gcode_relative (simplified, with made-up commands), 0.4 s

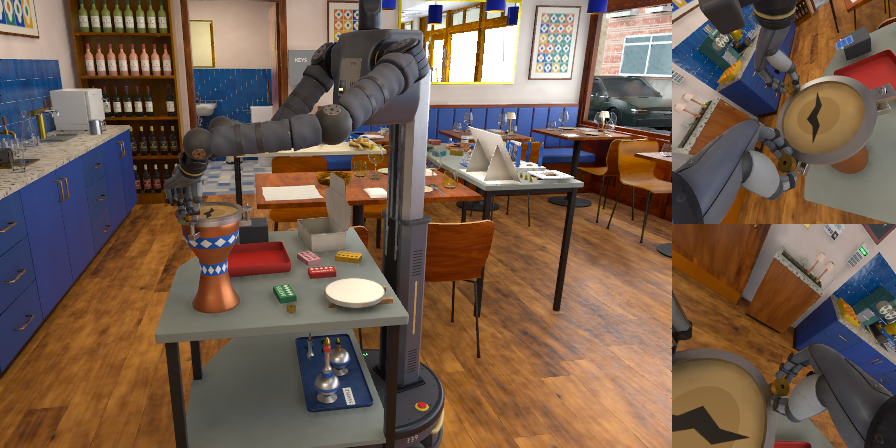R 620 -43 295, 0 0 -100, 86 -51 0, 23, tips 15 27 125, 24 65 126, 7 65 125, -10 40 66, -21 39 59. L 655 132 295, 0 0 -100, -23 97 0, 23, tips 15 -27 124, 24 -64 125, 6 -64 125, -10 -40 66, -22 -39 59. Base. Camera 921 1419 666, -45 -84 -30, -88 47 0

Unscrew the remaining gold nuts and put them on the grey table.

T1 G91 G1 X-0.6 Y0.2 Z0.1 A0.4 B0.3 C22.2 S4.4
T1 M100 (thumb) 2.5 22.4 -8.9
T1 M100 (index) -2.5 -13.0 -4.3
T1 M100 (middle) -0.5 -10.4 -4.8
T1 M100 (ring) 0.1 0.4 -4.1
T1 M100 (little) 1.5 -0.2 -3.5
T2 G91 G1 X-0.1 Y0.6 Z-0.3 A0.1 B0.1 C22.3 S2.8
T2 M100 (thumb) 3.4 -30.6 -16.7
T2 M100 (index) -2.2 18.6 -7.0
T2 M100 (middle) -0.9 16.0 -7.9
T2 M100 (ring) 0.0 0.0 -4.3
T2 M100 (little) 1.0 0.0 -2.2
